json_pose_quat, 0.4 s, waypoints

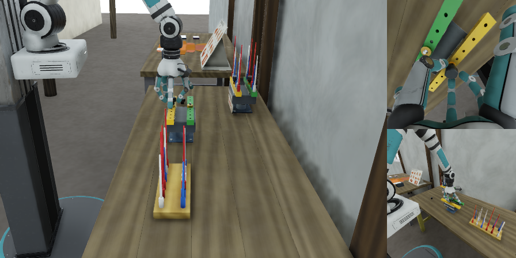R 488 -121 155, 0 0 -100, -89 47 0, 34, tips 0 -25 147, 113 -37 129, 15 20 147, -14 20 146, -113 -36 129. Base. Camera 361 -1269 561, 16 89 -42, 98 -17 2
{"arm": {"position": [0.488, -0.121, 0.155], "rotation": [0.001, 0.517, -0.856, -0.001], "gripper": 0.034, "thumb": [0.000, -0.025, 0.147], "index": [0.113, -0.037, 0.129], "middle": [0.015, 0.020, 0.147], "ring": [-0.014, 0.020, 0.146], "little": [-0.113, -0.036, 0.129]}, "base": [0.000, 0.000, 0.000]}

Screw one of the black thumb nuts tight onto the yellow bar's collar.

{"arm": {"position": [0.489, -0.121, 0.154], "rotation": [0.002, 0.528, -0.849, -0.001], "gripper": 0.024, "thumb": [0.000, -0.019, 0.147], "middle": [0.012, 0.015, 0.147], "ring": [-0.011, 0.016, 0.146]}}
